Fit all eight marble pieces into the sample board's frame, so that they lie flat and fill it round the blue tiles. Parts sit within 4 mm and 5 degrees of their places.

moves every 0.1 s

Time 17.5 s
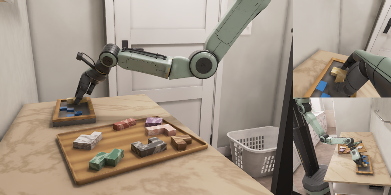C514 R426561499451586487472498596031t519521649i519588650m508554576r486552568e551523472

R500501499
R500503500
R500504500
R501504500
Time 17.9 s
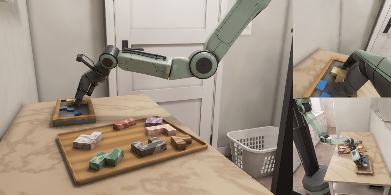C514 R425563499451586487472498596031t519521649i519588650m508554576r486552568e551523471

R501504500
R501503500
R501502500
hold
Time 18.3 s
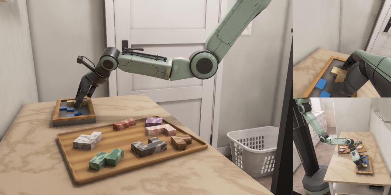C514 R426564499451586487472498596031t519521649i519588650m508554576r486552568e552523471

hold
Rt503529493i505471492
Rt501510499i502490499
R500499500t500499500i500501500
R500498500
hold
R500497500t500500499i500500499
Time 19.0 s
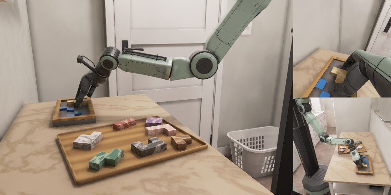C514 R426564499451586487472498596034t519519649i519590650m508554576r486552568e552523471

R501489500t500498500i500502500
R502479500500499500500t500497500i500503500m500500501r500500501
R507470496500497498500t500495500i500506500m500499506r500498505
R513466491501494495500t500498500i500504500m500498509r500499506
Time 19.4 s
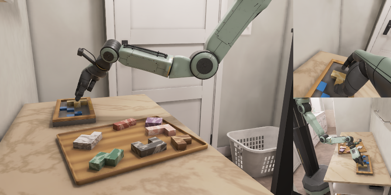C514 R427556499452587486470499595039t519516649i519594650m508553578r486551569e552523471

R521471484503490491500m500498509r500499506
R528479480505488489500t500501500m500500507r500499506
R530485478505487489500r501498505
R531490478505486488500m500501503r501498504
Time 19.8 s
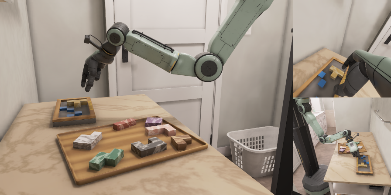C514 R439546491467593486455498589040t519515648i519596650m508552588r486549577e556525470

R531493478506486488500
R531495477507486489500
R530496477507486489500r500500501
R531497477508486489500
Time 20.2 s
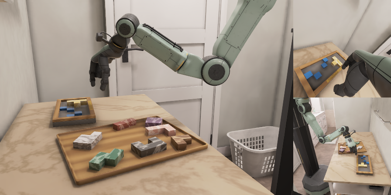C514 R454543481485598491437498578040t519515648i519596650m508553590r487548579e561528467

R531499477508486490500
R531500477508487491500
R532501477509487491500
R532502476510486491500
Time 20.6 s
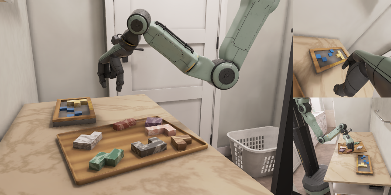C514 R468543472499600503422497563040t519515648i519596650m508553590r487548580e568531463

R532504476510486492500
R532505476510487492500
R532506476511487493500
R533507476511486494500
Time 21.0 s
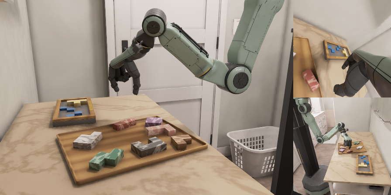C514 R483544462507598520411497545040t519515648i519596650m508553590r487548580e578534459

R533509476511487494500
R533511477511487495500
R532515477511487496500
R530518478511488496500
